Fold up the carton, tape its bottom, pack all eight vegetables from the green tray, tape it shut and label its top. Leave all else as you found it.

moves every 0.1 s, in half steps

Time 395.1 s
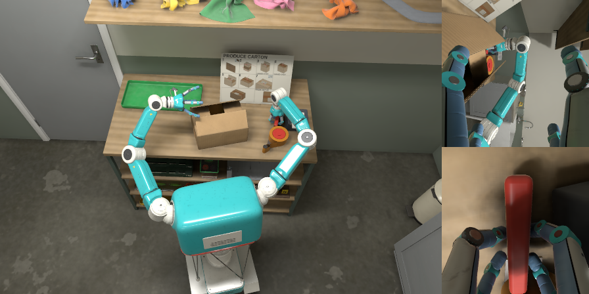C557 R580902556508600498552494415036t500480624i525500624m500529623r476500623e607858493 L469835533596521520500431572126t500573624i573500623m500428624r427500623e387871477

Ri500500499r504500500
Rr505500500
Rr506500500
hold
Rt500512495i482500493m500481493r518500491
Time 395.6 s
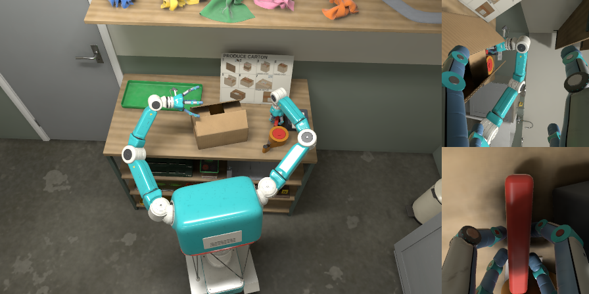C557 R580902556508600498552494415037t500478623i526500623m500528623r480500624e607858493 L469835533596521520500431572126t500573624i573500623m500428624r427500623e387871477

Rt500524486i465500479m500465480r533500476
Rt500531478i456500465m500457467r541500461
Rt500525482i460500470m500462473r538500467
Rt500527480i458500466m500460469r540500462
hold
Rt500524483i460500470m500462473r539500466
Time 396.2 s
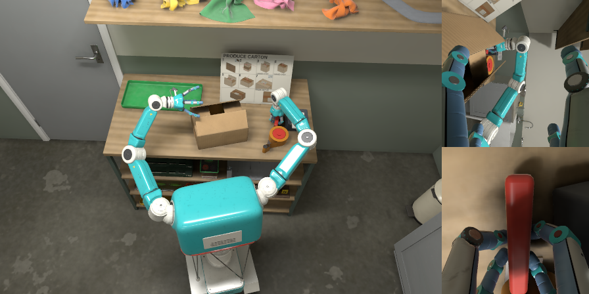C557 R580903556508600497551494414027t500483621i523500622m500524622r482500623e607859493 L469835533596521520500431572126t500573624i573500623m500428624r427500623e387871477

Rt500525483i460500469m500461472r539500465
Rt500526481i458500466m500460469r540500462
hold
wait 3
R494458497
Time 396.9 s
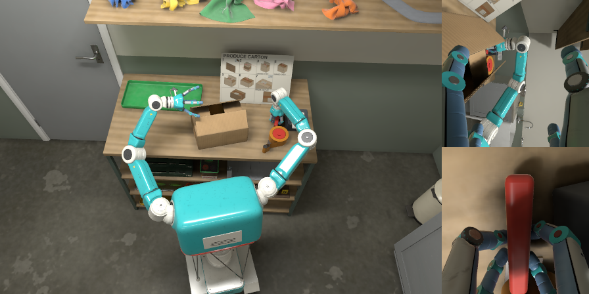C557 R580903556508600497551494414027t500483621i523500622m500524622r482500623e607859493 L469835533596521520500431572126t500573624i573500623m500428624r427500623e387871477

R491422495504500498500 L500502498
R485408492512498501500 L500522498
R485408490524496503500 L504544498
R485414490540494504500 L504550500
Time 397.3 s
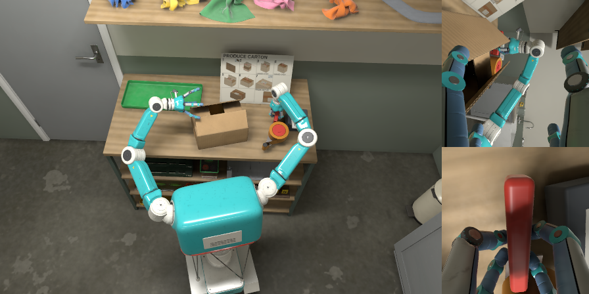C557 R578886555507599508553504415027t500484620i523500622m500524622r482500623e607854490 L470840533596521520500431572126t500573624i573500623m500428624r427500623e386875477

R481418488553490508500 L500544498
R481420486559490509500 L500540496
R481422488561490509500 L500540498
R481424490563490509500 L500542500
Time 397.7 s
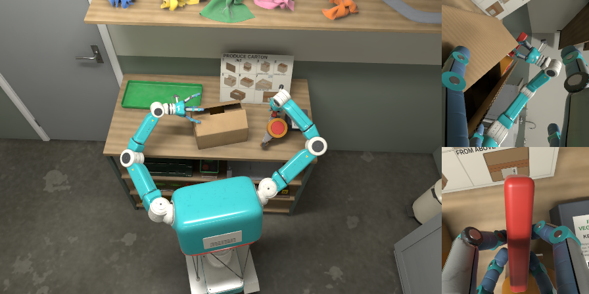C557 R573869555500586551557542430027t500484620i523500622m500524622r482500623e616854479 L470850533596520520499431572126t500573624i572500624m500429624r427500623e383881476

R481426490563490509500 L500542500m500498499
R481426490563488509500 L500540498500500502500i502500499
R483426492561488509500 L502538500i504500498m500495498
R483428494561490509500 L502536502m500493497
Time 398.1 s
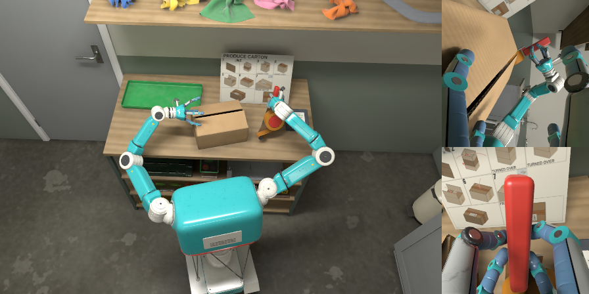C557 R569853554489551585558573463027t500483620i523500622m500524622r482500623e624858468 L469857533596520521499430572126t500573624i567500625m500433625r427500623e381886475

R481428494563490509500t500525482i459500467m499459468 L502534500i509500496m500491496
R481428494563490509500 L502526500i511500496
R485432494559490509500 Li513500495m500487495
R489456495538492506500 Li515500494m500485494
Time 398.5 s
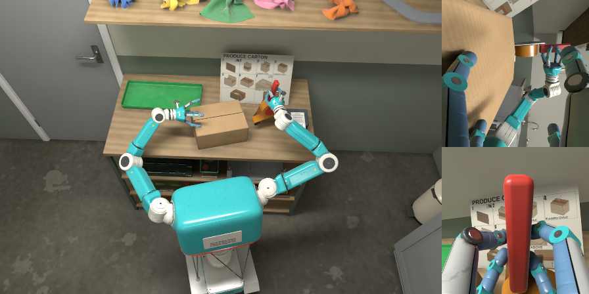C557 R565838554481506598554584505027t500483620i523500622m500524622r482500623e628862462 L469860533596520521499430572124t500572624i565500626m500435626r427500623e380888475

Li517500493m500484493
Rm499459468 Li518500493m500483493
Rm499459468 Li519500492m500482492
Rt500525483m499459468 Li519500492m500482492
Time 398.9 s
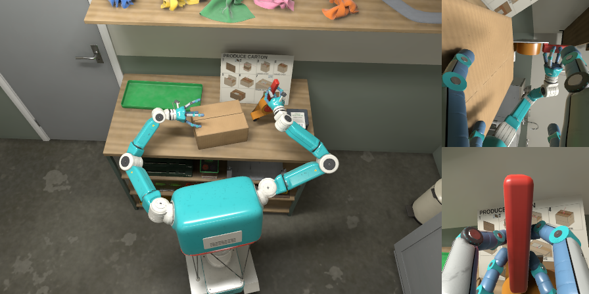C557 R564836553479500598553584511027t500483620i523500622m500524622r482500623e628862461 L469860533596520521499430572126t500572624i568500625m500432625r427500623e380888475

Rm499459468 Li518500492m500482492
Rm499459468 Li518500491m500482492
Ri459501467m499459468 Li517500491m500484492
Ri459501467m498459468 Lm500484491
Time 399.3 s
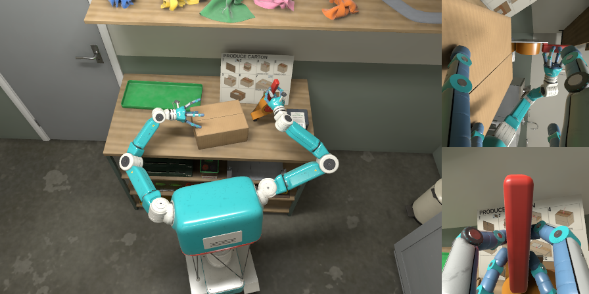C557 R564836553479501598553584511027t500483621i523500622m500524622r482500623e628862461 L470859533596519520499430572126t500573624i573500624m500428625r427500623e380888475

R484508498498504498500i459501467m498459468 Li515500490
R458530493494510497500i459501467m498459468 Li515500490m500484490
R445536490494510497500i459501467m498459468 Li514500490m500485490
R449524490i459501467m498459468 Li514500490m500485489
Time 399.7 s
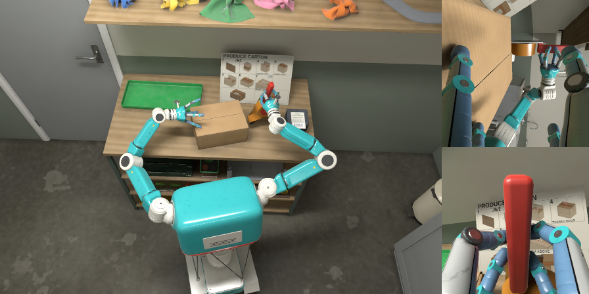C557 R557841552484504599555584506027t500483621i523500622m500524622r482500623e626860467 L470859533596519520499430572126t500573624i573500624m500428625r427500623e380888475

R459512491i459501467m498459468r540501463 Li513500489m500485488
R467502492i459501467m498459468r540501463 Li513500488m500486487
R479496494i459501467m498459468r540501463
R488494497i459501467m498459468r540501463 Li512500492
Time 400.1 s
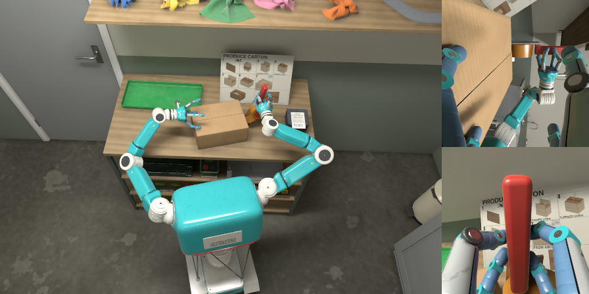C557 R551843551485504599555583505028t500483621i523500622m500524622r482500623e623858472 L470860533596519520499430572126t500573624i574500619m500426619r427500623e380889475

R494496497i459501467m498459468r540501463 Li511500494m500487494
Ri459501467m498459468r540501463 Li511500496m500487496
Ri459501467m498459468r540501463 Li511500497
Ri459501467m498459468r540501463 Li511500498m500487497
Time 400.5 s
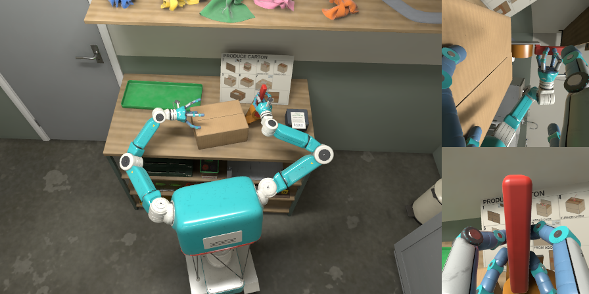C557 R550843551485503599556583506028t500483621i523500622m500524622r482500623e623858472 L470860533596519520499430572126t500573624i574500619m500427620r427500623e380889475

R494496497i459501467m498459468r540501463 Li510500497m500487496
R486496496i459501466m498459467r540501463 Li510500497
R482496496i459501467m498459467r540501463
Ri459501467m498459467r539501463 Lm500487494
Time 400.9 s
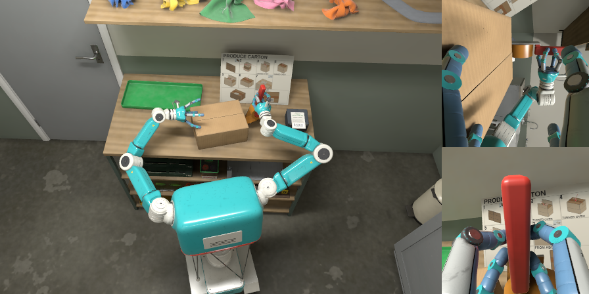C557 R548843551485503599557582506028t500483621i523500622m500525622r483500622e622858473 L469859533596520520499430572126t500573624i574500622m500427623r427500623e380888475

Ri459501467m498458467r539501464
R496496498i459501467m498458467r539501464
Ri459501467m498458467r539501464
R494496497i459501467m498458467r539501464 Li510500495
R492496497i459501467m498458467r539501464 Lm500487493
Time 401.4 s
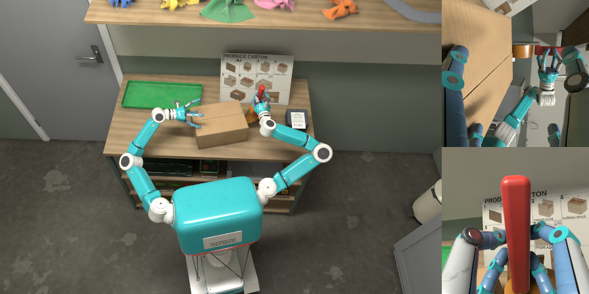C557 R548843550485503599557582506029t500483621i523500622m500525622r483500622e621858474 L469859533596520520499431572126t500573624i573500623m500427624r427500623e380888475

R492490497i459501467m498458467r539501464
R494478497i459501467m498458467r539501464
R494466497i459501467m498458466r539501464 Li510500496
R494462497t499525484i459501467m498458466r539501464
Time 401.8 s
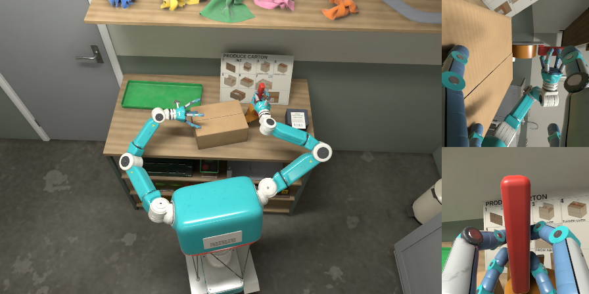C557 R548839550485503599558581506029t500483621i523500622m500525622r483500622e621857475 L469859533596520520499430572126t500573624i573500624m500427623r427500623e380888475

R494462497i459501467m498458466r539501464
R496462498t499525484i459501467m498458466r539501464 Li509500495
R496464496i459501467m498458466r539501464
R496464496i459502467m498458466r539501464 Li509500494
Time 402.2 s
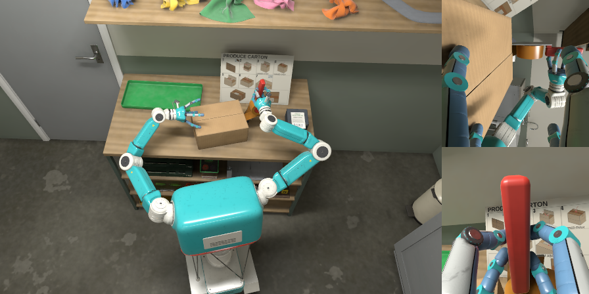C557 R548832550485503599558581506029t500483621i523500622m500525622r483500622e619855476 L469859533596520521499431572126t500573624i573500624m500427623r427500623e380888475

R496464498i459502467m498458466r539501464
R494466497i459502467m498458466r539501464e492486501
R494466497i459502467m498458466r539502464
R496466496i459502468m498458466r539502464
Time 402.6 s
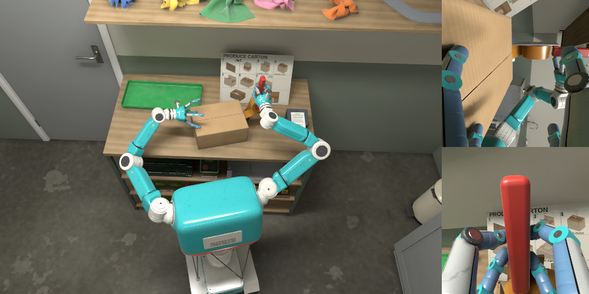C557 R548826550485504599558581506029t500483621i523500622m500525622r483500622e618853476 L469859533596520520499431572126t500573624i573500622m500427623r427500623e380888475

R496464498i460502468m498458466r539502464
R489462495500498504500i460502467m498458465r539502463
R479458494502498498500t499525484i460502468m498458466r539502464 Lm500488493
R467458490503500494500t499525484i459502467m498458466r538502465
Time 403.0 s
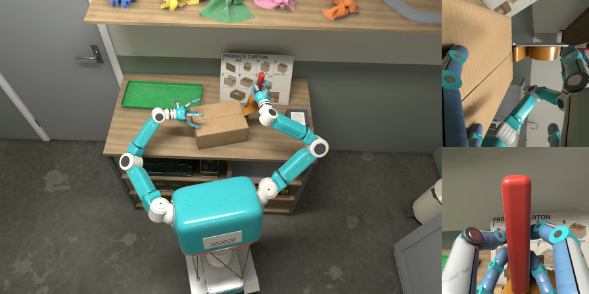C557 R545819550484503599560580507028t500483621i523500622m500525622r483500622e615850478 L469859533596520520499431572126t500573624i574500622m500427623r427500623e380888475

R459462489503502488500t499524484i459502467m498458466r538502465 Li508500497
R453472489504500484500t499524484i459502467m498458466r538502465
R453486489504500484500t499524484i459502467m498458466r538502465
R465500492503500488500t499524484i459502467m498458465r538502465 Li507500497
